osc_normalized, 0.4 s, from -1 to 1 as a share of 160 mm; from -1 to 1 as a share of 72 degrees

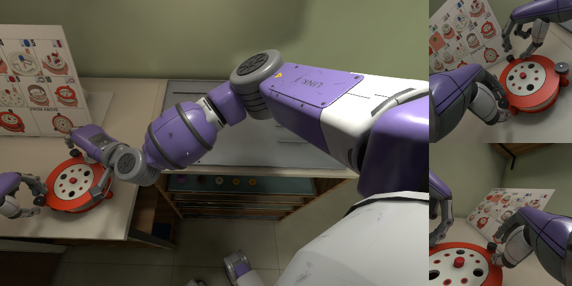R 511 150 75, 44 51 -74, 81 14 57, 31, tips 15 24 124, 24 70 126, 7 70 125, -10 40 66. L 434 267 68, 0 -1 -100, -96 28 -1, 28, tips 15 -25 124, 24 -68 125, 6 -68 125, -10 -40 66. Base. Head -29 60. Camera 130 -33 532, 44 -25 -86, -49 -87 0

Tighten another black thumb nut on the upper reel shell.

[0.000, 0.000, 0.000, 0.000, 0.000, 0.000, 0.04, 0.000, 0.000, 0.000, 0.000, 0.000, 0.000, 0.000, 0.000, 0.000, 0.000, 0.000, 0.000, 0.007, -0.003, 0.002, 0.006, -0.004, 0.621, 0.42, 0.000, 0.000, 0.000, 0.000, 0.000, 0.000, 0.000, 0.000, 0.000, 0.000, 0.000, 0.000, 0.000, 0.000, 0.000, 0.000, 0.000]
